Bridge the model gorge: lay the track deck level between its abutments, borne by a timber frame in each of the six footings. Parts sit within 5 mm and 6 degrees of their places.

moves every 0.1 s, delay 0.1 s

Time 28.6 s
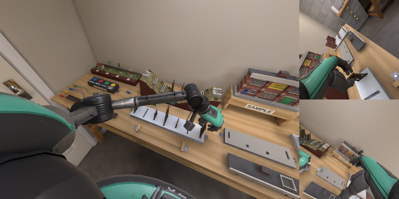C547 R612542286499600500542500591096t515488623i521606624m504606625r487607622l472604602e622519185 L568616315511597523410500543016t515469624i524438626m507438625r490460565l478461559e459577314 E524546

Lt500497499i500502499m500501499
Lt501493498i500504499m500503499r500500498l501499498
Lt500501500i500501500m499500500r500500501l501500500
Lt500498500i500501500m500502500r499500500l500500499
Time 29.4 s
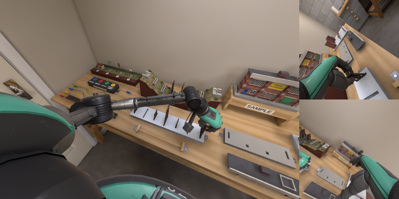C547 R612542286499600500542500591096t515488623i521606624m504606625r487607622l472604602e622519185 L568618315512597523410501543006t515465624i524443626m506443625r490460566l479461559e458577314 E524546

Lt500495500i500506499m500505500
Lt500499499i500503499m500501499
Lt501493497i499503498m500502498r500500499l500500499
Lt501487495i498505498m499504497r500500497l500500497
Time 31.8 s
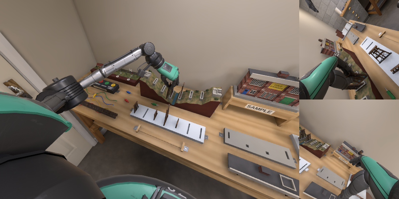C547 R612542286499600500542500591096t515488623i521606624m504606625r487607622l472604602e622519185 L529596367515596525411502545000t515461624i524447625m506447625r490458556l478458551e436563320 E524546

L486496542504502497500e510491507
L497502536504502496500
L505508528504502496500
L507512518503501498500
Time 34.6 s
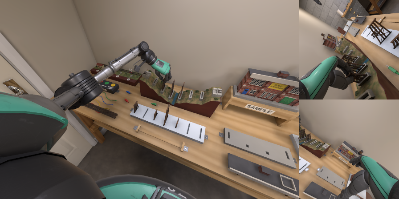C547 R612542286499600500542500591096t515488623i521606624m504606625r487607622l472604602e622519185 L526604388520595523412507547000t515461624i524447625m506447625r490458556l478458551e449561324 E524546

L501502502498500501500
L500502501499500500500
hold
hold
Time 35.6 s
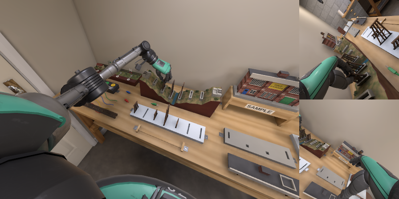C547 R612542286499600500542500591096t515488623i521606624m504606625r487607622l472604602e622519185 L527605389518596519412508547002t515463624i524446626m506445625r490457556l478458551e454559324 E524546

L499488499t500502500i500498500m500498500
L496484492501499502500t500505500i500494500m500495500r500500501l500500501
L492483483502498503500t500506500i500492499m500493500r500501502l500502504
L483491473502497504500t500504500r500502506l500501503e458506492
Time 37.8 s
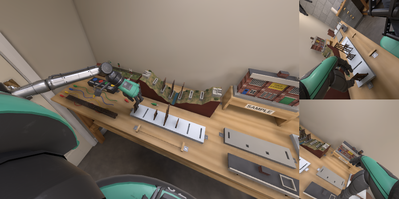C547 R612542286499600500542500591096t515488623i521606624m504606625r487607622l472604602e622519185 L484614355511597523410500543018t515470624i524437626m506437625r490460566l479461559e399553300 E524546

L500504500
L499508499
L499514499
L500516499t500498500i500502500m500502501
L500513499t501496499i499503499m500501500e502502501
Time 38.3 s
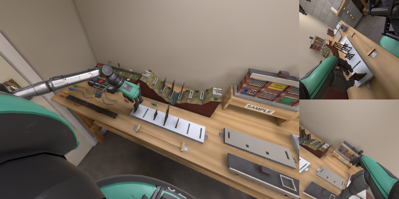C547 R612542286499600500542500591096t515488623i521606624m504606625r487607622l472604602e622519185 L483617355511597523410500543018t515470624i524437626m506437625r490460566l479461559e399554300 E524546

L500508500t500498500i500502500m500501500
Lt500496499i500503499m500502499
L500502499t500501500i500500501m500501500
hold
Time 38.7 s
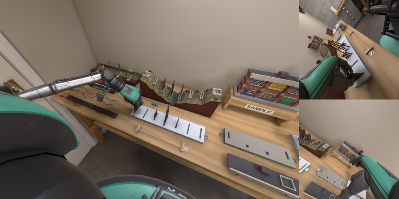C547 R612542286499600500542500591096t515488623i521606624m504606625r487607622l472604602e622519185 L483622355511597523410500543012t515467624i524439625m506439625r490460566l479461559e400555300 E524546

Lt500498501i500504501m500504501
L500499500i500506500
Li500508499m500505500
Lt500495500i500507499m500506500
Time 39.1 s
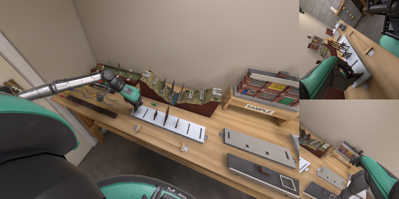C547 R612542286499600500542500591096t515488623i521606624m504606625r487607622l472604602e622519185 L483622355511597523410500543008t515465624i524443626m506442626r490460566l479461559e400555300 E524546

Lt500495500m500506500
Lt500497499i499502499m500501499
Lt501492497i499504498m500502498r500500499l500500499
Lt501486494i498506497m500504496r500500497l500500497
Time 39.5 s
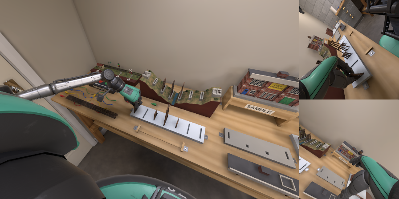C547 R612542286499600500542500591096t515488623i521606624m504606625r487607622l472604602e622519185 L483622355511597523410500543002t515464625i524447626m506447626r490460566l479461559e400555300 E524546

Lt502485494i498507497l501500497
L500499500t502486495i498508497m499506497r500500497
L500494500r500500497l501499498
L500488500l500500498
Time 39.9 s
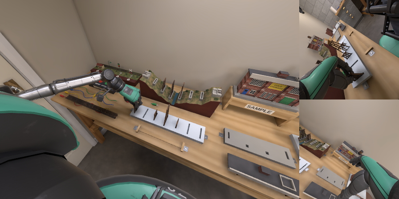C547 R612542286499600500542500591096t515488623i521606624m504606625r487607622l472604602e622519185 L483622355511597523410500543000t515461624i524447625m506446625r490460563l479461556e400555300 E524546

L503478500r500500497l500500498
L508468501r500500497l500500498
L519465501
L533471502r499499498l500499498
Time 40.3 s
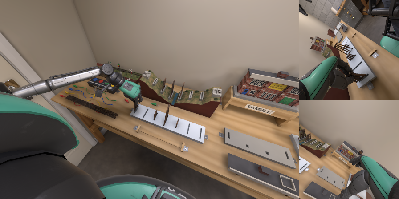C547 R612542286499600500542500591096t515488623i521606624m504606625r487607622l472604602e622519185 L485613355511597523410500543000t515461624i524447625m505447625r491460559l479460554e399553301 E524546

L546480502501500500500
L552488503501500499500
L554492503r500499499l500499499
L554493503501501499500
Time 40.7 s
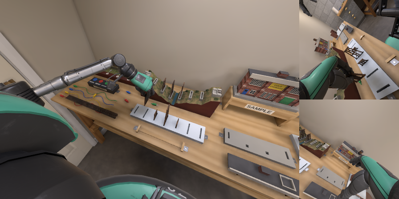C547 R612542286499600500542500591096t515488623i521606624m504606625r487607622l472604602e622519185 L502604356511596524410500543000t515461624i524447625m505447625r490459558l479460552e410559308 E524546

L553494502e540510520
L553494502501500499500i497508497r500499499l500499499
L554493503501500498500
L554493502
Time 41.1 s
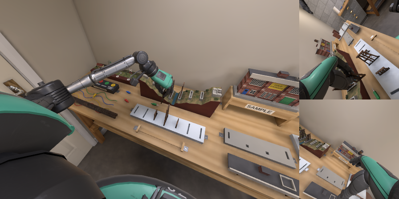C547 R612542286499600500542500591096t515488623i521606624m504606625r487607622l472604602e622519185 L525601357512596525410500543000t515461624i524447625m505447625r490458557l478458551e428564317 E524546

L554494503501501499500
L553494504502501499500
L550494508502501498500i499509496m500504498r500499500
L544495515503501496500
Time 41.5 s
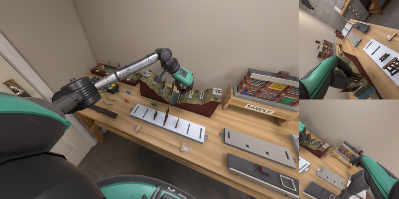C547 R612542286499600500542500591096t515488623i521606624m504606625r487607622l472604602e622519185 L549598358514596526411501545000t515461624i523447626m505447625r490458556l478458551e449565322 E524546

L533498520504502495500
L520502524504502495500
L510505521504502496500
L504506513503501497500
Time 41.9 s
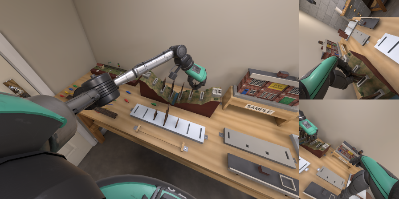C547 R612542286499600500542500591096t515488623i521606624m504606625r487607622l472604602e621519185 L564597365519594529412504547000t515461624i524447625m506447625r490457556l478458551e465562322 E524546

L501505505
hold
hold
L499500500
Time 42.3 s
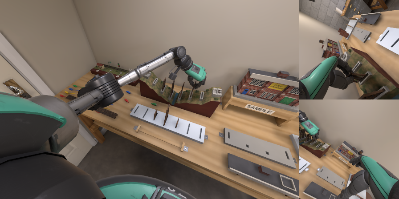C547 R612542286499600500542500591096t515488623i521606624m504606625r487607622l472604602e622519185 L565599369522592531412505548000t515461624i524447625m506447625r490457556l478458551e467562322 E524546

hold
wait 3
L500501500499499500500
L500502500498497499500
L500503500497497499500
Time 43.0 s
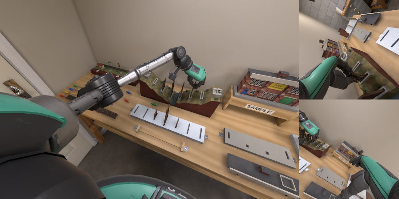C547 R612542286499600500542500591096t515488623i521606624m504606625r487607622l472604602e622519185 L565600369522592531412505547000t515461624i524447625m506447625r490457556l478458551e467563322 E524546

L500503500
L500503500
L500505500
L499505499
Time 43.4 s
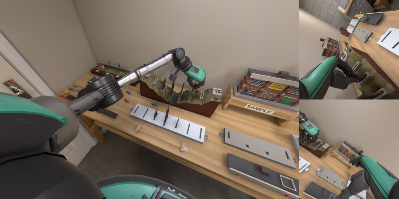C547 R612542286499600500542500591096t515488623i521606624m504606625r487607622l472604602e622519185 L565601369522593529411507545000t515461624i524447625m506447625r490457556l478458551e467563321 E524546

L499504498
L499504498
L500505501498500501500
L501504503496500502500
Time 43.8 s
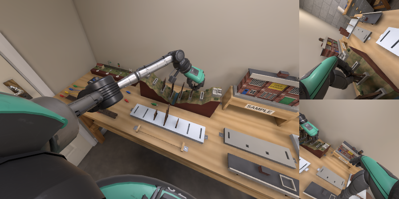C547 R612542286499600500542500591096t515488623i521606624m504606625r487607622l472604602e622519185 L565603368522593529411507545000t515461624i524447625m506447625r490457556l478458551e466564321 E524546

L502503503495500502500
L502504503494500502500t503487495i497509496
L503503504494500502500
L502503503496500502500
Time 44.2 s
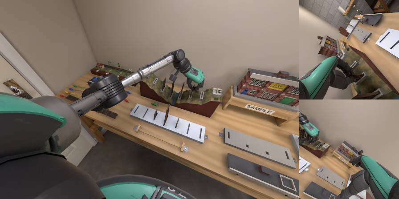C547 R612542286499600500542500591096t515488623i521606624m504606625r487607622l472604602e622519185 L566605369519596522411507544000t515462624i524447625m506447625r490457556l478458551e471562321 E524546

L501502502
L500501501
L499501500
hold
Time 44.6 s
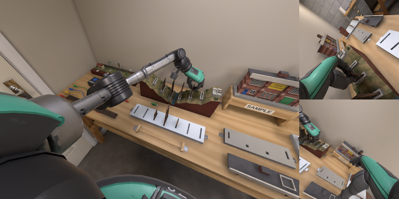C547 R612542286499600500542500591096t515488623i521606624m504606625r487607622l472604602e622519185 L566606370517597519411507544000t514462624i523448625m506447625r490457556l478458551e475560320 E524546

hold
L500500500t504488496i499508497
Lt502495499i499504499m500502500
L500499500t500501500i499500500m500499500
L500498500i499499500
L500493500t500501500i500498500m500498500
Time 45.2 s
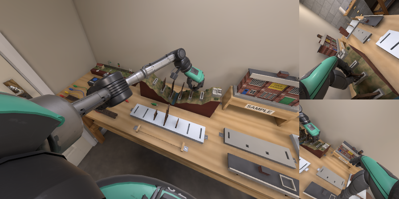C547 R612542286499600500542500591096t515488623i521606624m504606625r487607622l472604602e622519185 L566606370517597519411507544001t515463624i523447625m506446625r490457556l478458551e475560321 E524546

L499487499t500502500i500498500m500498500
L496483491500500502500t500504500i500496500m500496500
L491484482501499503500t500506500i500492500m500493500r500501502l500502503e476501506
L481492477503498504500t501504500i501493500r500502506l500501503
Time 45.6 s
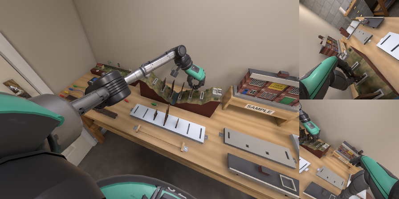C547 R612542286499600500542500591096t515488623i521606624m504606625r487607622l472604602e622519185 L565601369516597519410506544006t514465624i523444625m506444625r490457556l478458551e473560321 E524546

L471501477503498504500r500501504l501502506
L460508484501499503500m501498500r500501503l501501503
L450513493r500502504
L446515500l500500502
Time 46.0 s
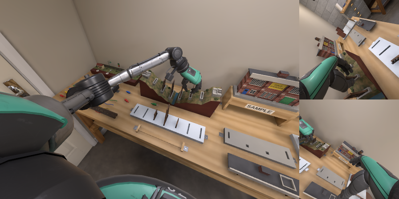C547 R612542286499600500542500591096t515488623i521606624m504606625r487607622l472604602e622519185 L553601360511597523409500542017t515469624i524437625m506437625r490459561l479460556e455564323 E524546

L445515502
L446516497r500500502
L448516490r500499501l500500502
L456515477r500499501
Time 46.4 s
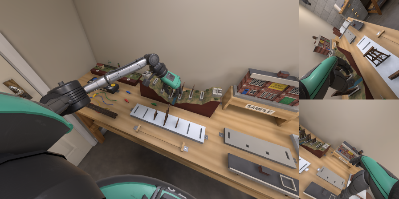C547 R612542286499600500542500591096t515488623i521606624m504606625r487607622l472604602e622519184 L530607360511597523409500542017t515469624i524437625m507437625r490461565l478460558e435567318 E524546

L464515465e455494479
L474514462l501501501e462492481
L482513466
L491511479
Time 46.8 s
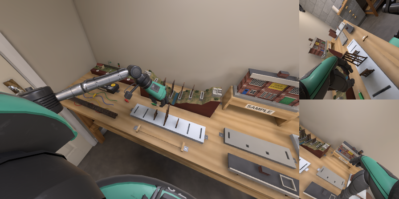C547 R612542286499600500542500591096t515488623i521606624m504606625r487607622l472604602e622519185 L514613347511597523409500542017t515469624i524437625m507437625r490460566l478460559e416565310 E524546

L496509491
hold
hold
L500500500
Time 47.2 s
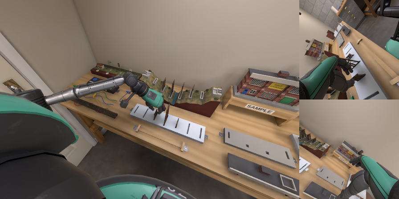C547 R612542286499600500542500591096t515488623i521606624m504606625r487607622l472604602e622519185 L511617341511597522409500542017t515469624i524437625m507437625r490460566l479461560e411564307 E524546

L500500499501500500500
hold
hold
hold
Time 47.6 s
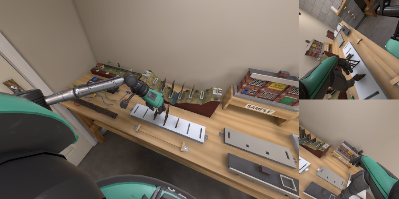C547 R612542286499600500542500591096t515488623i521606624m504606625r487607622l472604602e622519185 L511617341511597523409500542017t515469624i524437625m507437625r490460566l479461560e411564307 E524546

L500504501
L500508501500501500500
L500513501
L500515501t500498500i500502500m500502500
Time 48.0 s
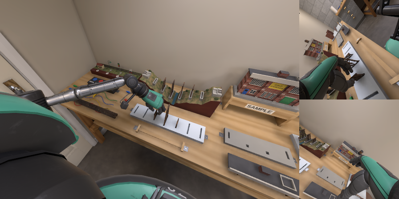C547 R612542286499600500542500591096t515488623i521606624m504606625r487607622l472604602e622519185 L512620341511597523410500543017t515469624i524437625m507437625r490460566l479461560e411565306 E524546

L500513500t500497500m500501500
L500508499t500499500m500502500
L500504500t500497499i500502499
L500501500t500500501i500499500
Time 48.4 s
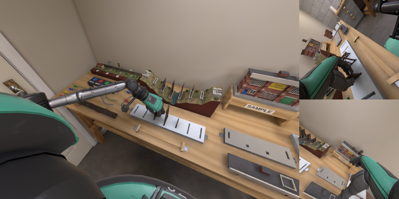C547 R612542286499600500542500591096t515488623i521606624m504606625r487607622l472604602e622519185 L511624341511597523410500543013t515467624i524439625m507438625r490460566l479461560e412567306 E524546

Li500499500
Lt500500501i500501500m500502500
Lt500494500i500504500m500505500
hold
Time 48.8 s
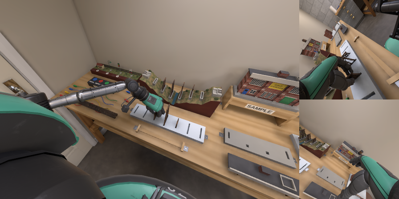C547 R612542286499600500542500591096t515488623i521606624m504606625r487607622l472604602e622519185 L512625341511597523410500543012t515467625i524440625m507440625r490460566l479461560e412567306 E524546

Lt500494499i500504500m500505500
Lt500494499i500504500m500505500
Lt500499500i500504500m499500500
Li500505500m500499500
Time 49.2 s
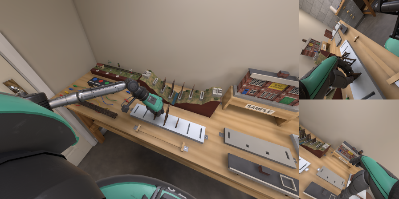C547 R612542286499600500542500591096t515488623i521606624m504606625r487607622l472604602e622519185 L512624341511597523410500543002t515462625i524444625m507445626r490460566l479461560e412567306 E524546

Lt500496499i500501500m500503499
Lt501489496i499503498m500506498r500500498l500499498
Lt502484494i498505497m499508497r500500497l500500497
Lt502484494i498506497
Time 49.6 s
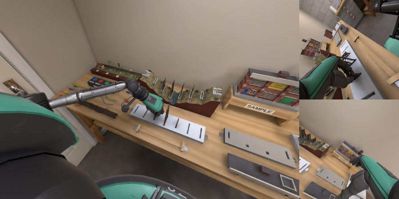C547 R612542286499600500542500591096t515488623i521606624m504606625r487607622l472604602e622519185 L511624341511597523410500543001t515461624i524445625m507445626r490460565l479461559e412567306 E524546

L500499500m499508497r500500497l501500497
L500496500m500508496r500500497
L500490500l501499498
L500483500r500500497l500500498
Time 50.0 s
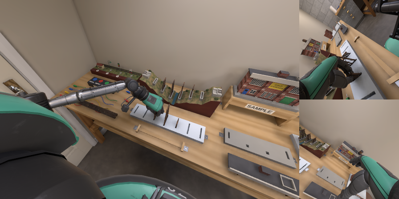C547 R612542286499600500542500591096t515488623i521606624m504606625r487607622l472604602e622519185 L511624342511597523410500543000t514460624i523446625m507445626r491460561l479461555e412567306 E524546

L501471502
L503463506i499507498r500499497l500500498
L507467515501501498500
L513477521503501496500
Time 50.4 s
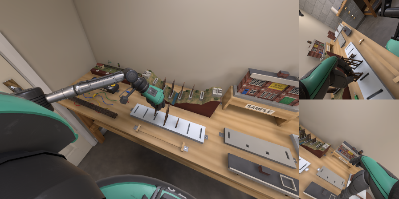C547 R612542286499600500542500591096t515488623i521606624m504606625r487607622l472604602e622519185 L513611344511596524410500543000t515460624i524445625m507446625r491460558l479460553e412564308 E524546

L526484522503501497500t502486495r499499499l500499499
L538487518502501498500
L548488511
L552488505r500499499l500499499
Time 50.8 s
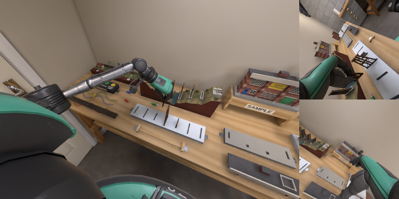C547 R612541286499600500542500591096t515488623i521606624m504606625r487607622l472604602e622519185 L525604352516595526411503545000t515460624i524445626m507446625r490459557l479459552e422566313 E524546

L554488501500500500500e547500516
L553488499e547496514
L553488499
L553489500
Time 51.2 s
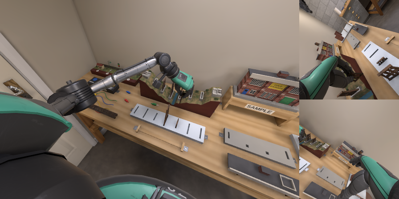C547 R612542286499600500542500591096t515488623i521606624m504606625r487607622l472604602e622519185 L548600352515595526411502545000t515460624i524445626m507446625r490458556l478458551e443567320 E524546

L554489503
L552490506501500499500
L542493513502501497500
L531496519504501495500
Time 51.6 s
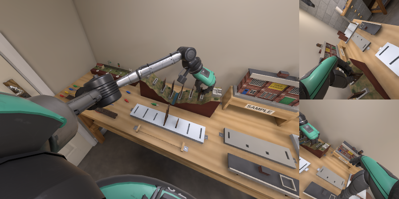C547 R612542286499600500542500591096t515488623i521606624m504606625r487607622l472604602e622519185 L570595354516595526411502545000t515460624i524445626m507446625r490458556l478458551e465563322 E524546

L519504522505501495500
L510511520504501495500
L504513513
L501510506
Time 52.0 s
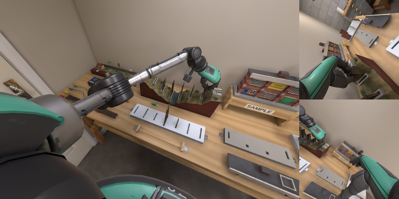C547 R612542286499600500542500591096t515488623i521606624m504606625r487607622l472604602e622519185 L578597362522593530412506547000t515460624i524445626m507446625r490458556l478458551e476560320 E524546

hold
L500501500
hold
hold
hold
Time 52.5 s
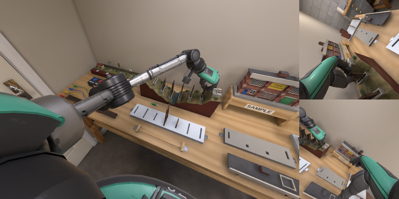C547 R612542286499600500542500591096t515488623i521606624m504606625r487607622l472604602e622519185 L579599363523592531412506547000t515460624i524445626m507446625r490458556l478458551e477561319 E524546

hold
L500500500
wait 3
L499499499502498500500
L499499498503496500500
L498501498502496500500
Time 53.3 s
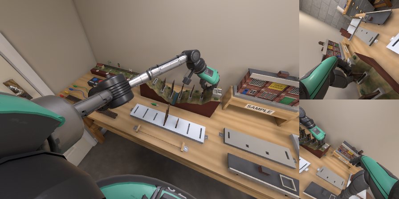C547 R612542286499600500542500591096t515488623i521606624m504606625r487607622l472604602e622519185 L579599363522592533411505545000t515460624i524445626m507446625r490458556l478458551e476561319 E524546

L499502499
L500504500
L500505500
L499505498
